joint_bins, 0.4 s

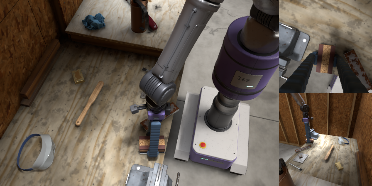R joints 34 40 110 0 29 40, 571 -372 56, 0 0 -100, -96 -28 0, 60. Torso joints 211. Camera 1052 -299 1139, -55 -15 -83, -25 97 0

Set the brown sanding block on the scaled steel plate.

128 131 128 128 125 128 63 128
